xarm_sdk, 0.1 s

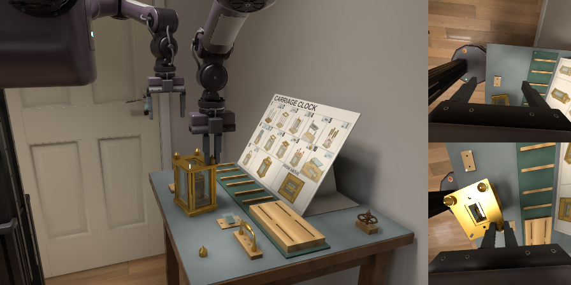R 399 -29 150, 0 1 -100, 100 -5 0, 15. L 330 230 222, 0 0 -100, 100 1 0, 91. Base. Camera 168 -739 411, 30 91 -28, 95 -32 0
right.set_servo_cartesian([398.8, -28.9, 149.5, 180.0, -0.3, 86.9])
right.set_gripper_position(119)
left.set_servo_cartesian([330.4, 230.1, 221.5, -179.8, 0.1, 90.5])
left.set_gripper_position(707)
base.move(0.0, 0.0, 0.0)

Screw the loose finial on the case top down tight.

right.set_servo_cartesian([398.8, -28.5, 149.1, 180.5, -0.2, 57.4])
right.set_gripper_position(4)
left.set_servo_cartesian([330.4, 230.4, 221.7, -179.9, 0.1, 90.5])
base.move(-0.1, -0.1, 0.0)
